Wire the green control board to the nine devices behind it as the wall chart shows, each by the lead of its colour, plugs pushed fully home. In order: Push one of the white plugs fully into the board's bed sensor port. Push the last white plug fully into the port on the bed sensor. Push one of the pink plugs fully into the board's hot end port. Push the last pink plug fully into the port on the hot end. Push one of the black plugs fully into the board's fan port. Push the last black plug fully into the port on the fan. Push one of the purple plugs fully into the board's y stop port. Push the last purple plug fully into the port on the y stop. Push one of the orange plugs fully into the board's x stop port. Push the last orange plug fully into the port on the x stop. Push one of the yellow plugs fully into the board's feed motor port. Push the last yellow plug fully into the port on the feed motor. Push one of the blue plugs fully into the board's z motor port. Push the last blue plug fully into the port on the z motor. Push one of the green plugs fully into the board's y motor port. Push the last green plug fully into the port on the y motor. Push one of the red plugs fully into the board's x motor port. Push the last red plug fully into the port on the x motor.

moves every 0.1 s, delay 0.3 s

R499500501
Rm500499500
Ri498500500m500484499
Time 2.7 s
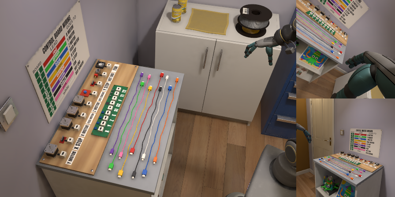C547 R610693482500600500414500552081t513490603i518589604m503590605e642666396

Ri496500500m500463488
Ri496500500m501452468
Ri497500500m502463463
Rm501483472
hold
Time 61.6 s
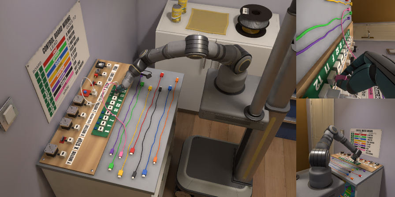C547 R462763506434574509471486405001t512530604i513550606m506537553e546682488

R499502499506497498500
R498500498511495497500t504512496i502486495
R498499498512495497500t502504499i501495499
Rt500499500i500501500
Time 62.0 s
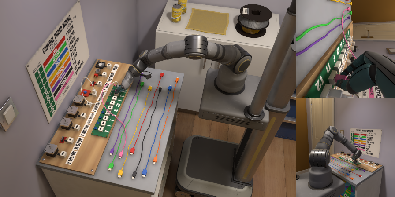C547 R462763505434575510472489405001t512530604i513550606m506537553e546682488

hold
Rt500499500i500502500
R499500500500499500500t500499500i500502500
hold
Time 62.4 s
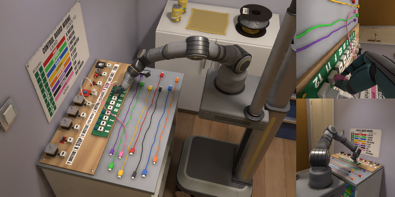C547 R462763505435575515475498403004t513528604i513551606m506537553e547682486

hold
R502497500t499500499
R509487495499501499500
R515474490497502498500t499499499i499502500
R517464485493506495500t500496500i500504500m500499503e526471495
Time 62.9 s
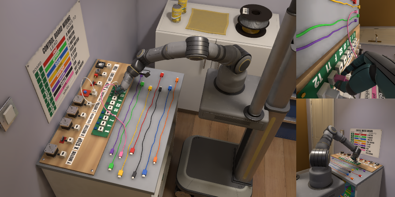C547 R462763505435575514476498403006t513526604i513553606m506537553e547682486

R514460482488510492500t501496500m500499506e527471498
R509460481484513490500t501497501m500500504e525475500
R504461479482514489500m500500503
R502464476481515488500m500500502
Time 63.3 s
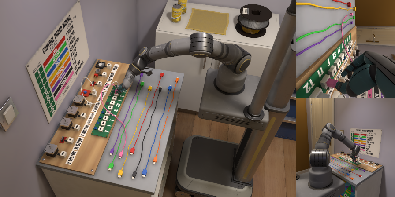C547 R466755501438577513473494404009t512524604i513555606m506537554e554674484

R502467473481515488500
R502473469481515488500m500500502
R502479465481515488500
R502486461481515488500m500500502
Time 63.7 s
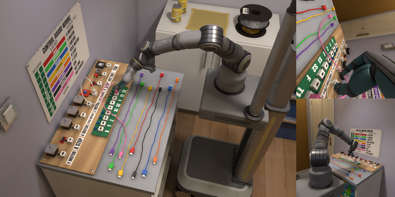C547 R468742493451587505455479413012t513522604i513557606m506536559e561667485

R502491459481515489500
R502495458481515489500m500500502
R503498458481515489500
R503499459481515488500e507500491
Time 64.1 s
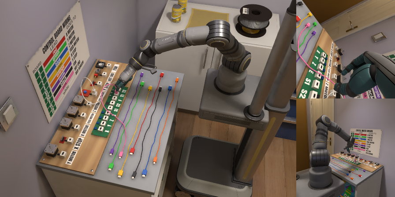C547 R468737483461592496440471425012t513522604i513557606m506536561e566664485

R503499458481515488500
R503500458481515488500
R503500458481515489500
R503500459481515489500
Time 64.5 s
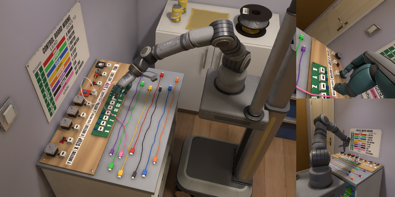C547 R470737469471594482425466443012t513522604i513557606m506536562e568664483

R503500459481515489500
R503501459481515488500
R503502459481515488500e503505490
R503507460481515488500e501508487
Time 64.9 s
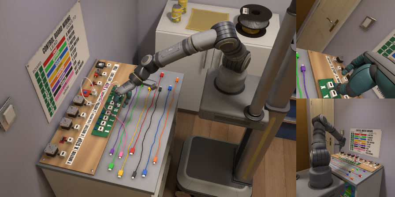C547 R471737455478592467413466463012t513522604i513557606m506536562e570664480

R503513462481515489500e499511484
R503522467481515489500e496515482
R503530473481515489500e494519480
R502537481481515488500e492523478
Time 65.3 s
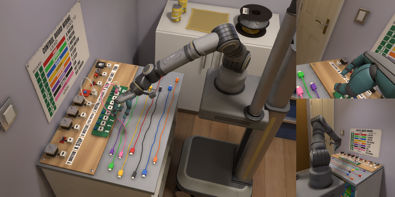C547 R472739440483585450404474488012t513522604i513557606m506536562e570666477

R501540486482515488500
R501542490481515488500
R501543492482515489500
R501541494486512492500
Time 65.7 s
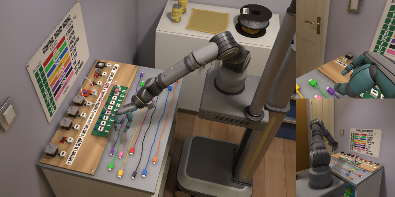C547 R472749432484575436401486508012t513522604i513557606m506536562e568672471

R501536495490508494500
R501525497
hold
hold
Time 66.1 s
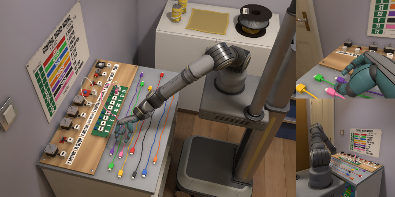C547 R473761428482566427403498522012t513522604i513557606m506536562e564680466

hold
hold
hold
R498505493500501500500
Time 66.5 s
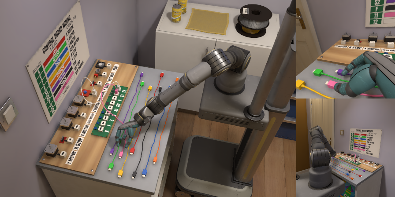C547 R473765428482564425403500524012t513522604i513557606m506536562e563683465

R497510486e501515489
R497518483
R497521486
R498517492
R499510496
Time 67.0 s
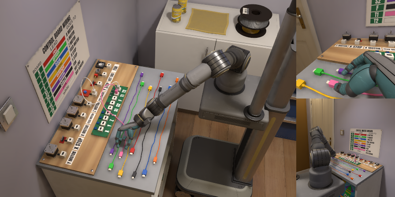C547 R472767425481564426403500524012t513522604i513557606m506536562e563686462

hold
Rt500503500i500496500
Rt500505500i500493500
hold
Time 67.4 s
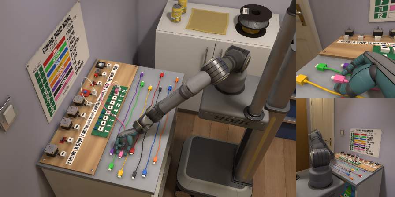C547 R471771423481564426403500525012t513522604i513557606m506536562e563690461

Rt499505500i500492499
Rt499504500i500492499
Rt499504500i500492499
Rt499503499i500495498
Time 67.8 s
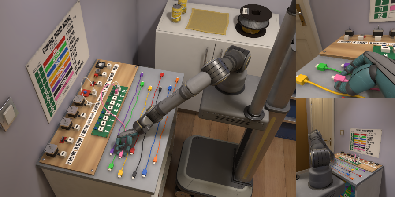C547 R471771422481564425403500525006t514526605i514552606m506536562e563690460

Rt499507497i501492496m500500498
Rt500511496i502488495m500500497
Ri502489496
Rm500500497
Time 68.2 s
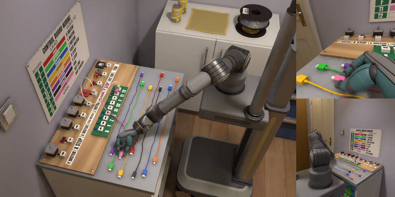C547 R471771422481564425403500524003t514527605i513549606m506536562e563690460

Rm500500497
hold
Rm500500497
hold
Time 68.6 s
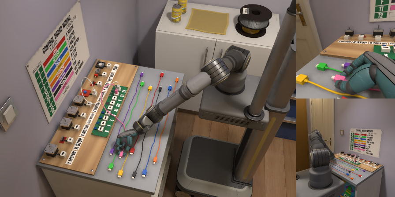C547 R471771422481564425403500525002t514527604i514548605m506536557e563690460

hold
R499484504502499501500m500500498
R498467507504497502500
R496450515508493505500t500509497i501491497m500501498e507464519
R494443523512490507500t500506498i501495498
R492442530516487509500t500504499i501496499m500501500
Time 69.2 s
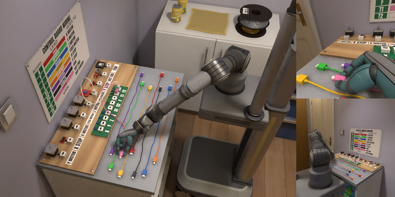C547 R471766423481565427403498523002t513527604i514548605m506537554e563687462

R491443534517485510500t500505499i501495499m500500502
R491444536518485511500e505465534
R491445538518485511500e506469532
R490449541518485511500e506475530
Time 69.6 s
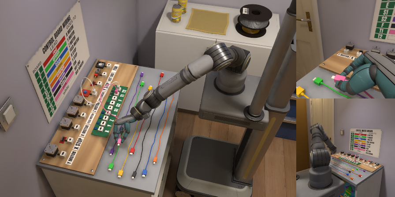C547 R469751431484574434401488511004t513527604i514549606m506538554e565675470

R489454546518484511500m500500501e504480527
R487465552518484511500
R486475557518485511500
R486485561518485510500
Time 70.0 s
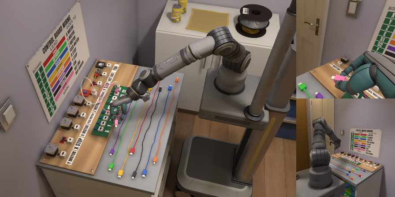C547 R466735443484583447404475491003t513527604i514549606m506537555e567666480

R486492563519485510500
R486497563518485510500
R485499564518485511500
R485500564518485511500
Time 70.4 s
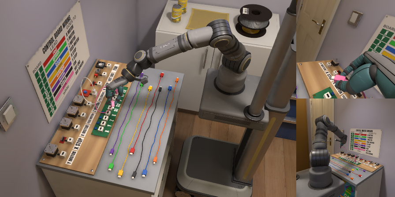C547 R461729464481591464411468467003t513527604i514549606m506537556e565664486

R485499564518484511500
R485499564518485511500t501506499i500494498
R486500563518485511500t501507498i501493497m500500499
R486500563518485511500t501508498i501492497e477516518
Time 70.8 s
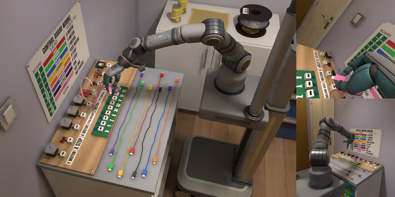C547 R457729484475594479422467446003t513527604i514549606m506537556e559666491

R486500563518485511500t501509497i501491497m500500498e476518520
R486500564518485511500t502510497i502490497
R486500564518485511500t502511496i502489496m500500498
R486500564518485511500t501510497
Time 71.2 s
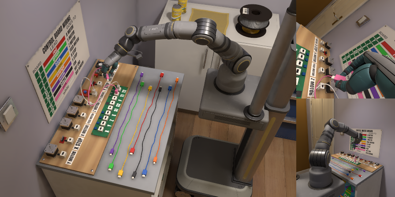C547 R452729504466594492436471428003t513528604i513549606m506537555e552671497

R486501564518485511500
R486507562518485511500
R488515559518485511500
R490530548518485511500
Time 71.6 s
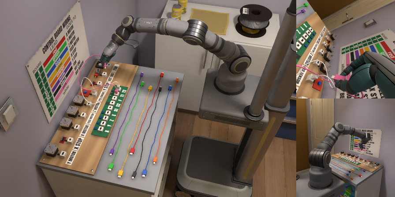C547 R447729524455589504453480414003t514528604i514548605m506537553e545677506

R494545535518485511500
R497557520516487510500
R499562510514489509500t500509497i501492497
R500558503509492506500t500506498i500495498
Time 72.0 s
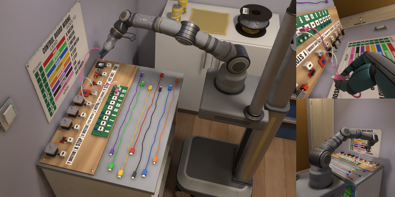C547 R444736538446583512467492406003t514528604i514548605m506537553e540686515

R501548501t500505499i500496499m499500501
R501532500m499500502
hold
Rm500500502
